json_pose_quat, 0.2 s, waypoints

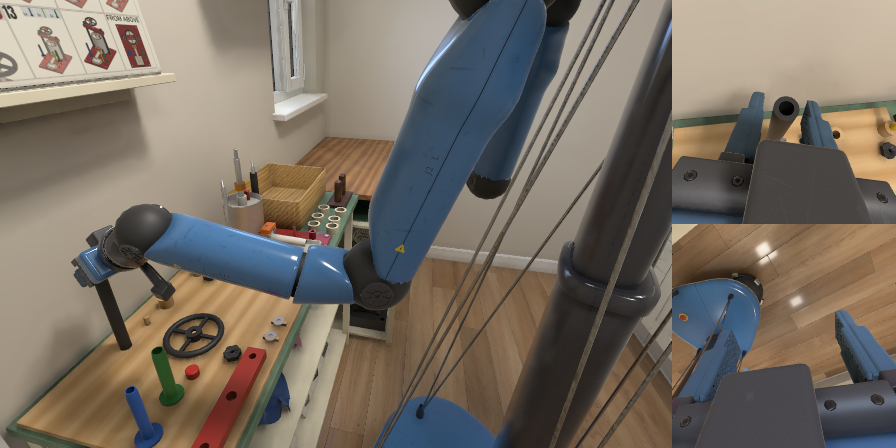R 323 -466 142, 0 0 -100, 0 -100 0, 94. L 628 419 199, 82 5 -57, 6 -100 0, 38. Base. Camera 10 621 557, 46 -75 -47, -85 -53 1
{"right": {"position": [0.323, -0.466, 0.142], "rotation": [0.000, -1.000, 0.000, 0.000], "gripper": 0.094}, "left": {"position": [0.628, 0.419, 0.199], "rotation": [0.014, -0.887, -0.027, -0.461], "gripper": 0.038}, "base": [0.000, 0.000, 0.000]}

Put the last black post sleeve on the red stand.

{"right": {"position": [0.323, -0.467, 0.142]}, "left": {"position": [0.631, 0.418, 0.197], "rotation": [0.016, -0.886, -0.028, -0.462], "gripper": 0.000}}
